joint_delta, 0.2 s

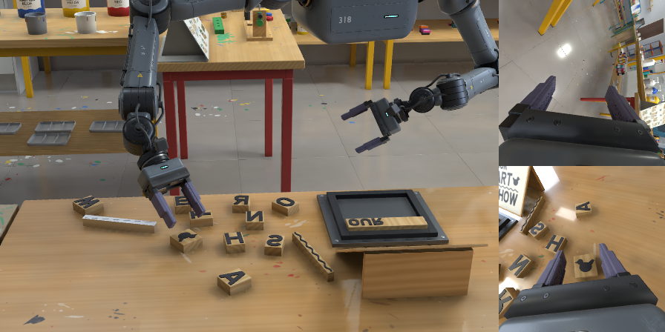R joints 25 86 -59 79 -7 26 -108, 509 -597 74, 72 32 -62, 40 -92 0, 63. L joints -1 37 -49 128 -62 -14 -108, 115 -42 46, -32 -81 -49, -70 -15 70, 94. Torso joints 357. Base. Camera 1776 -815 760, -88 25 -41, 28 96 -1

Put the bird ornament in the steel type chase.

R512504490502499501502500 L503501499505499499507500 T492 B500500500
